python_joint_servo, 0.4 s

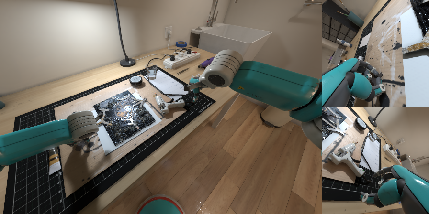R joints 99 38 -87 97 -116 67 -132, 443 -76 123, 0 -1 -100, 96 26 0, 26, tips 10 6 82, 10 56 83, 4 29 49, -6 27 44, -14 26 39. L joints 53 73 -68 121 41 -107 134, 284 309 5, 0 4 -100, -4 -100 -4, 1, tips 11 -21 71, 12 -35 72, 5 -29 46, -7 -26 40, -14 -26 36. Torso joints 254. Camera 136 8 382, 67 7 -74, 10 -100 0
right.servo_j([1.734, 0.661, -1.524, 1.686, -2.019, 1.174, -2.300])
right.gripper.move(0.026)
right.move_thumb(0.010, 0.006, 0.082)
right.move_index(0.010, 0.056, 0.083)
right.move_middle(0.004, 0.029, 0.049)
right.move_ring(-0.006, 0.027, 0.044)
right.move_little(-0.014, 0.026, 0.039)
left.servo_j([0.929, 1.279, -1.183, 2.117, 0.715, -1.864, 2.337])
left.gripper.move(0.001)
left.move_thumb(0.011, -0.021, 0.071)
left.move_index(0.012, -0.035, 0.072)
left.move_middle(0.005, -0.029, 0.046)
left.move_ring(-0.007, -0.026, 0.040)
left.move_little(-0.014, -0.026, 0.036)
torso.move(0.254)

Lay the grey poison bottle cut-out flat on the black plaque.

right.servo_j([1.735, 0.663, -1.524, 1.689, -2.020, 1.175, -2.298])
right.move_ring(-0.007, 0.027, 0.044)
right.move_little(-0.013, 0.026, 0.039)
left.servo_j([0.972, 1.298, -1.140, 2.167, 0.769, -1.933, 2.315])
left.gripper.move(0.000)
left.move_thumb(0.012, -0.026, 0.070)
left.move_index(0.013, -0.032, 0.071)
left.move_middle(0.005, -0.029, 0.044)
left.move_ring(-0.007, -0.027, 0.039)
left.move_little(-0.014, -0.027, 0.035)
